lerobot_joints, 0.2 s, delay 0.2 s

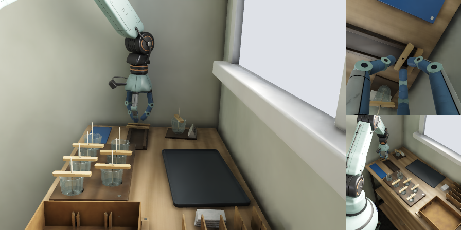R joints -38 48 85 -7 43 -36, 434 358 57, -1 0 -100, 19 98 -1, 25, tips 0 -26 146, 15 9 147, -15 9 147. Torso joints 282. Base. Camera 475 -847 390, 6 96 -26, 100 -6 4
{"j1.pos": -38.0, "j2.pos": 47.7, "j3.pos": 84.5, "j4.pos": -6.6, "j5.pos": 42.5, "j6.pos": -36.3, "grip.pos": 18, "thumb_x.pos": 0.0, "thumb_y.pos": -26.5, "thumb_z.pos": 146.4, "index_x.pos": 15.2, "index_y.pos": 8.6, "index_z.pos": 147.1, "middle_x.pos": -15.2, "middle_y.pos": 8.6, "middle_z.pos": 147.2, "t1.pos": 282.4, "forward.pos": 0.0, "left.pos": 0.0, "turn_left.pos": 0.0}

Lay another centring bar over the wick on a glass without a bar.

{"j1.pos": -38.0, "j2.pos": 49.0, "j3.pos": 83.8, "j4.pos": -6.6, "j5.pos": 42.0, "j6.pos": -36.4, "grip.pos": 18, "thumb_x.pos": 0.0, "thumb_y.pos": -26.9, "thumb_z.pos": 146.5, "index_x.pos": 15.3, "index_y.pos": 8.6, "index_z.pos": 147.1, "middle_x.pos": -14.9, "middle_y.pos": 8.4, "middle_z.pos": 147.0, "t1.pos": 282.4, "forward.pos": 0.0, "left.pos": 0.0, "turn_left.pos": 0.0}
